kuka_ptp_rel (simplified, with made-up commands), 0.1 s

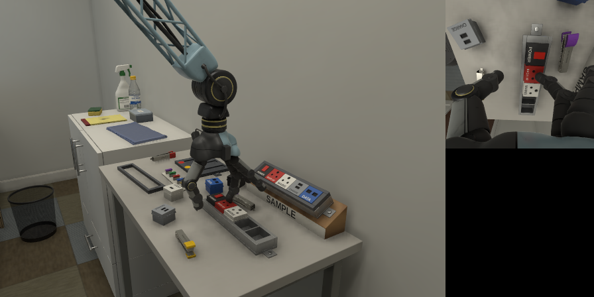R joints 14 51 1 88 -1 41 -2, 786 -173 67, -1 0 -100, 98 -18 -1, 65, tips 0 -46 176, 30 124 157, 0 43 180, -30 124 157. Torso joints 527. Camera 288 -789 459, 62 72 -32, 76 -65 -1

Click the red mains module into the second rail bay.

PTP_REL {A1 -1.35, A2 -0.62, A3 -1.09, A4 -0.51, A5 1.12, A6 0.96, A7 4.01}
GRIP(83.0)
SET_middle({middle_x 0.0, middle_y -3.1, middle_z -0.5})
